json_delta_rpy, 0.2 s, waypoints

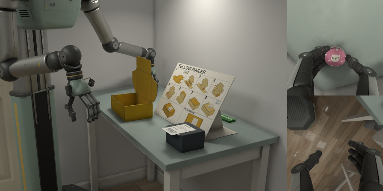R 443 -236 145, 18 0 -98, 98 8 18, 72, tips 0 -46 145, 23 43 147, 0 44 147, -23 44 147. L 178 752 21, -1 -2 -100, -86 -52 2, 53, tips 0 36 145, 23 -22 147, 0 -34 146, -23 -28 147. Base. Camera 1185 -1052 526, -49 83 -27, 86 50 0

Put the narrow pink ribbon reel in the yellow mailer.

{"right": {"position": {"x": 0.0, "y": 0.3, "z": 0.1}, "grip": 0.56, "thumb": {"thumb_x": 0.0, "thumb_y": 0.1, "thumb_z": 0.0}, "index": {"index_x": 0.0, "index_y": 0.8, "index_z": -0.1}, "ring": {"ring_x": 0.0, "ring_y": 0.1, "ring_z": -0.3}}, "left": {"position": {"x": 0.8, "y": -1.7, "z": 25.6}, "rotation": {"roll": 0.2, "pitch": 0.2, "yaw": 0.0}, "grip": 0.30, "thumb": {"thumb_x": 0.0, "thumb_y": -11.3, "thumb_z": -1.9}, "index": {"index_x": 0.0, "index_y": 5.5, "index_z": -2.0}, "middle": {"middle_x": 0.0, "middle_y": 6.7, "middle_z": -1.0}, "ring": {"ring_x": 0.0, "ring_y": 6.6, "ring_z": -1.1}}}
